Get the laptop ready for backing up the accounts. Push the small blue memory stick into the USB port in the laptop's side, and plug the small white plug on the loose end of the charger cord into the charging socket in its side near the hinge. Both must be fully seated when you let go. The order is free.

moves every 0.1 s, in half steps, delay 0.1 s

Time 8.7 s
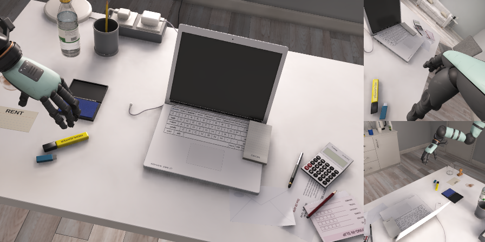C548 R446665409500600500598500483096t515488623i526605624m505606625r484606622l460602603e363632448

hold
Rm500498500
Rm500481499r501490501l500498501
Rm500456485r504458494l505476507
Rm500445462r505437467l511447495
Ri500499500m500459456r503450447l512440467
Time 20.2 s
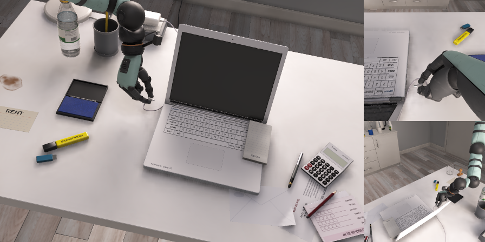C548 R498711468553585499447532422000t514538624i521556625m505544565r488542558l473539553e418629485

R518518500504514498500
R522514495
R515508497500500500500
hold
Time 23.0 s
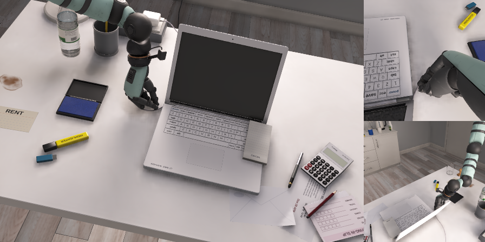C548 R503717467557582506442546433000t513542625i521550626m505544570r489540562l473538556e420629481

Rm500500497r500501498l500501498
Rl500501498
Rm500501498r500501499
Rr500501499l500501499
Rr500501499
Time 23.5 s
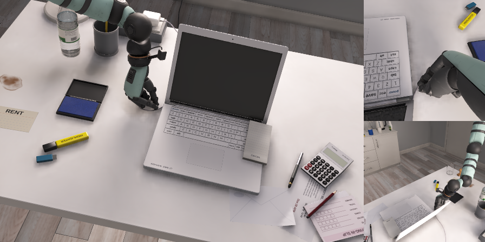C548 R503717467557582506442546433000t513542625i521550626m505544566r488541559l473539553e420629481

hold
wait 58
R500482500500498500500
R500464500497496500500t502506498i499495498m500499501r500500501l500500501
R497468500490488502500t502498500i500503500m500499505r500499504l500499503
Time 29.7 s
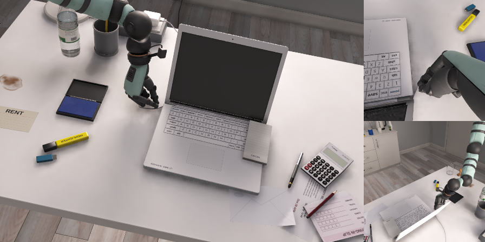C548 R503714467557582507443545432000t513542625i521550626m505545565r488542558l472539553e419629481

R493480502486478504500t502491500i501510500m500499508r500499506l501498506
R493488502483472504500t501490499i501513500m500500506r500499506
R493492499480468504500m500500504r500499504
R493494502479468503500t500496500l500500501
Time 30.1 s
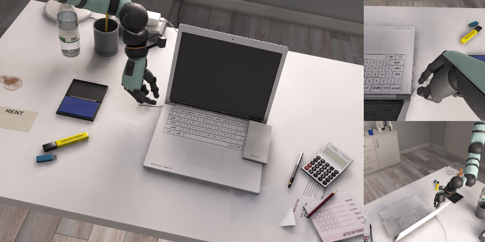C548 R501710467553584508455536419002t515534624i521559625m505543573r489540565l473537559e417630482

R493496502479468503500l500500501
R493498502480468504500
R493498502482470503500
R493498502480470502500
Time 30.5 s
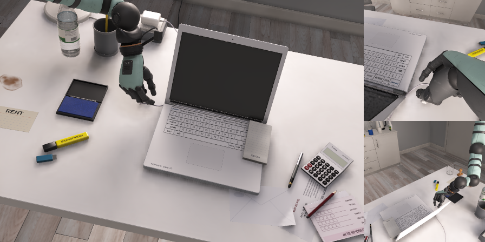C548 R500710468549587507476521405007t515531625i522562625m505543574r489540566l473537560e413631483

R493498502479468503500
R493498502480468504500
R493500502480470504500
R493500502482470503500
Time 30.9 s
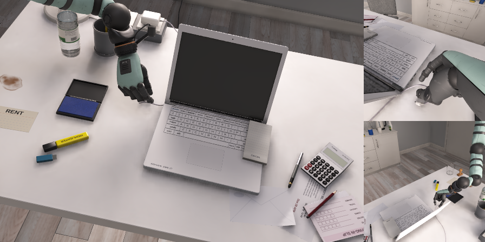C548 R498709468545589505499506400007t515531625i522562625m505543574r489540566l473537560e408633482

R493498502482468503500
R492500501480468504500
R493500502480468504500
R495498503480468502500
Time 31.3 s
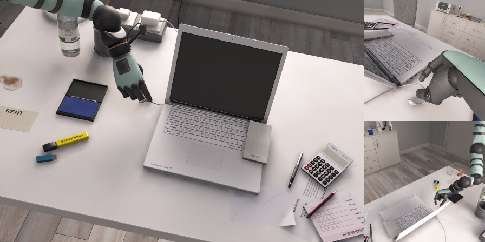C548 R496709468541591502523492403007t515531625i522562625m505543574r489540566l473537560e402635480

R492500501480468502500
R492500501480470504500
R493498502480470504500
R493498505482468503500
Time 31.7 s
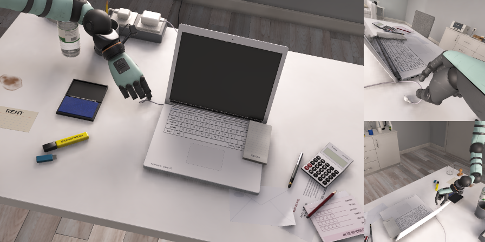C548 R495709468538592498545479413007t515531625i522562625m505543574r489540566l473537560e395637477

R492500503482468503500
R492500501482470503500
R493500502482472503500
R493500502486476504500
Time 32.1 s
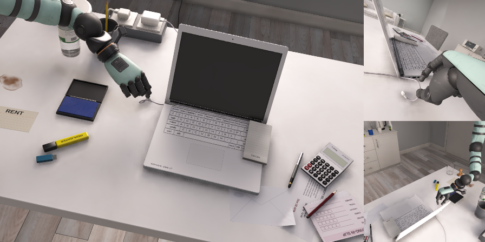C548 R493709469537593493565469430007t515531625i522562625m505543574r489540566l473537560e388638473

R496498502492484501500
R498500499494492500500
hold
hold
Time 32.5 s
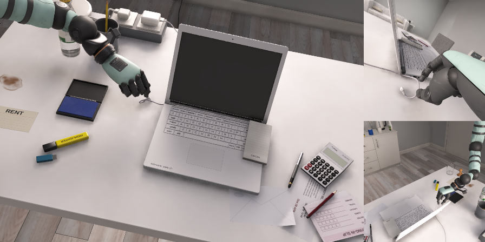C548 R492709469536593491572466440007t515531625i522562625m505543574r489540566l473537560e384639471

hold
R505502504503506503500
R509502508505514507500
R514502512507520511500
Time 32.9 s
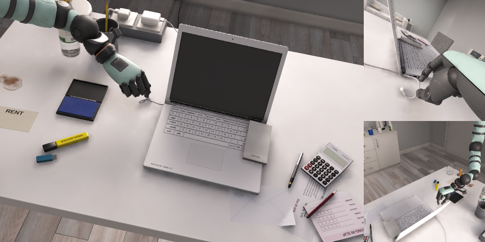C548 R493709469535593491571468437007t515531625i522562625m505543574r489540566l473537560e385638472

R515504513508526515500
R518506513510530516500
R520504514510530516500
R517504514511530518500
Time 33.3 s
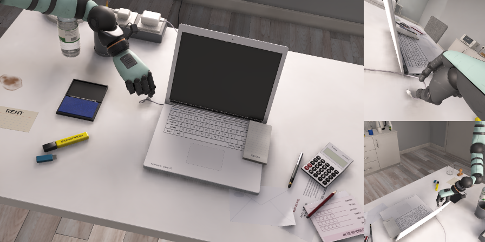C548 R496710472523597492559479422007t515531625i522562625m505543574r489540566l473537560e398637479

R518504516510530516500
R518506513510528516500
R517508511508524515500
R512516505504516511500
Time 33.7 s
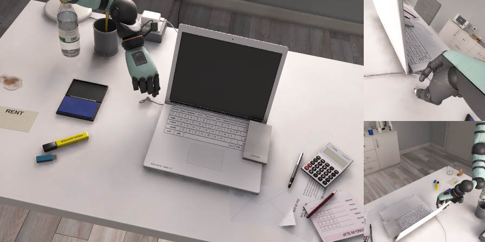C548 R499712475510599496543492410007t515531625i522562625m505543574r489540566l473537560e414630487

R507522504502510507500
R501524498
R501520498
R501512496
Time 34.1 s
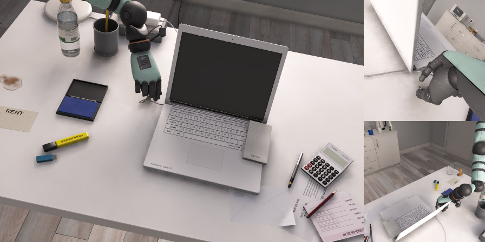C548 R500716476505600497537495407007t515531625i522562625m505543574r489540566l473537560e424624492

R501502493
R499498492
R498496493
R498494493
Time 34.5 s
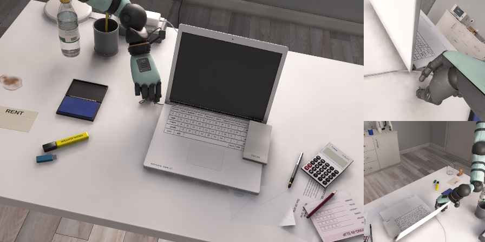C548 R500717475505600497537495407007t515531625i522562625m505543574r489540566l473537560e424624491

R497496492
R494500492
R492502494
R492504494
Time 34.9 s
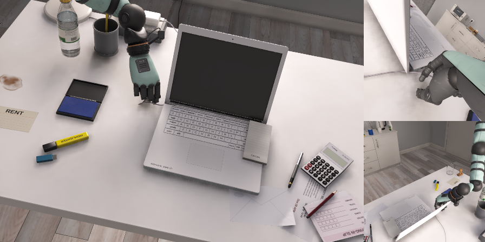C548 R499716473505600497537495407007t515531625i522562625m505543574r489540566l473537560e423626490

R494504495
R494502498
hold
hold
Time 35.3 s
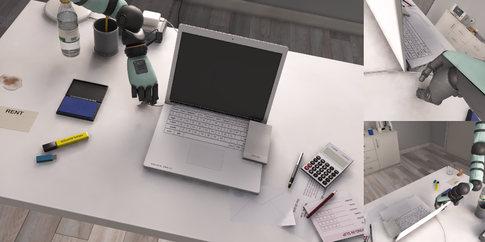C548 R498717472505600497537495407007t515531625i522562625m505543574r489540566l473537560e421627489

hold
hold
hold
R498502496
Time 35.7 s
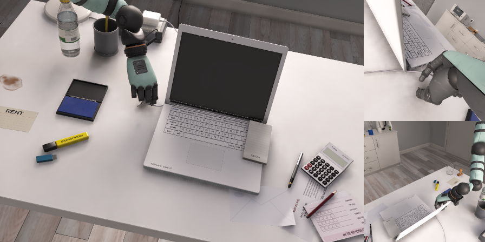C548 R498717472505600497537495407007t515531625i522562625m505543574r489540566l473537560e421627489

R494504492
R488502487
R486500488
R485502490
